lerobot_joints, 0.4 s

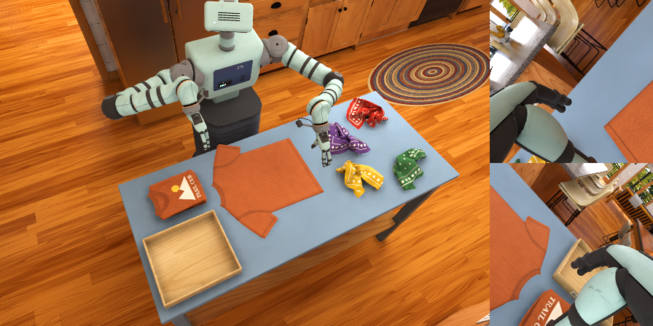R joints 54 89 -13 143 119 -112 105, 372 -253 1102, 0 0 -100, 100 0 0, 81, tips 13 -10 103, 18 89 104, 3 90 105. L joints 72 50 -44 98 83 -104 84, 593 165 1020, 0 0 -100, -100 4 0, 81, tips 13 10 103, 18 -89 104, 3 -90 105. Torso joints 238. Base. Camera 1153 -480 2098, -50 27 -82, 44 90 3
{"right_j1.pos": 54.2, "right_j2.pos": 89.3, "right_j3.pos": -12.8, "right_j4.pos": 143.1, "right_j5.pos": 119.5, "right_j6.pos": -111.9, "right_j7.pos": 104.6, "right_grip.pos": 100, "right_thumb_x.pos": 12.6, "right_thumb_y.pos": -10.3, "right_thumb_z.pos": 103.3, "right_index_x.pos": 17.8, "right_index_y.pos": 89.0, "right_index_z.pos": 104.3, "right_middle_x.pos": 3.4, "right_middle_y.pos": 89.6, "right_middle_z.pos": 105.3, "left_j1.pos": 71.8, "left_j2.pos": 50.0, "left_j3.pos": -43.7, "left_j4.pos": 97.9, "left_j5.pos": 83.3, "left_j6.pos": -103.7, "left_j7.pos": 83.8, "left_grip.pos": 100, "left_thumb_x.pos": 12.7, "left_thumb_y.pos": 10.3, "left_thumb_z.pos": 103.3, "left_index_x.pos": 17.8, "left_index_y.pos": -89.0, "left_index_z.pos": 104.3, "left_middle_x.pos": 3.5, "left_middle_y.pos": -89.5, "left_middle_z.pos": 105.3, "t1.pos": 237.6, "forward.pos": 0.0, "left.pos": 0.0, "turn_left.pos": 0.0}

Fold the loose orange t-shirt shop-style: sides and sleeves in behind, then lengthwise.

{"right_j1.pos": 56.5, "right_j2.pos": 92.4, "right_j3.pos": -15.6, "right_j4.pos": 143.4, "right_j5.pos": 118.4, "right_j6.pos": -107.6, "right_j7.pos": 102.9, "right_grip.pos": 100, "right_thumb_x.pos": 12.6, "right_thumb_y.pos": -10.3, "right_thumb_z.pos": 103.3, "right_index_x.pos": 17.8, "right_index_y.pos": 89.0, "right_index_z.pos": 104.3, "right_middle_x.pos": 3.4, "right_middle_y.pos": 89.6, "right_middle_z.pos": 105.3, "left_j1.pos": 72.4, "left_j2.pos": 50.6, "left_j3.pos": -44.2, "left_j4.pos": 98.2, "left_j5.pos": 84.0, "left_j6.pos": -103.3, "left_j7.pos": 84.1, "left_grip.pos": 100, "left_thumb_x.pos": 12.7, "left_thumb_y.pos": 10.3, "left_thumb_z.pos": 103.3, "left_index_x.pos": 17.8, "left_index_y.pos": -89.0, "left_index_z.pos": 104.3, "left_middle_x.pos": 3.5, "left_middle_y.pos": -89.5, "left_middle_z.pos": 105.3, "t1.pos": 232.7, "forward.pos": 0.0, "left.pos": 0.1, "turn_left.pos": 0.0}
